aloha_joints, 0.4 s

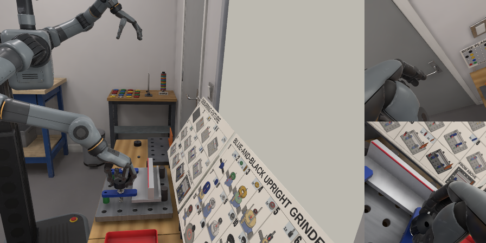R joints -49 53 24 110 54 -37 11, 308 -617 928, 0 -3 -100, 95 -31 1, 31, tips 17 22 123, 26 69 124, 6 70 124, -14 42 57. L joints 101 57 -54 96 -100 99 -121, 512 33 1384, 0 0 -100, -100 0 0, 96, tips 17 13 122, 29 -106 123, 6 -107 125, -18 -107 121. Torso joints 779. Base. Camera 159 -1385 1412, 41 85 -32, 91 -42 4
[1.759, 0.994, -0.936, 1.681, -1.751, 1.725, -2.107, 1.00, 0.017, 0.013, 0.122, 0.029, -0.106, 0.123, 0.006, -0.107, 0.125, -0.018, -0.107, 0.121, -0.851, 0.931, 0.415, 1.915, 0.935, -0.646, 0.188, 0.32, 0.017, 0.022, 0.123, 0.026, 0.069, 0.124, 0.006, 0.070, 0.124, -0.014, 0.042, 0.057, 0.779, 0.000, 0.000, 0.000]

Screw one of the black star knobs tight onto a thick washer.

[1.759, 0.994, -0.936, 1.681, -1.751, 1.726, -2.107, 1.00, 0.017, 0.013, 0.122, 0.029, -0.106, 0.123, 0.006, -0.107, 0.125, -0.018, -0.107, 0.121, -0.837, 0.922, 0.392, 1.899, 0.920, -0.635, 0.185, 0.17, 0.018, 0.035, 0.120, 0.025, 0.064, 0.123, 0.006, 0.063, 0.122, -0.013, 0.042, 0.057, 0.779, 0.000, 0.000, 0.000]
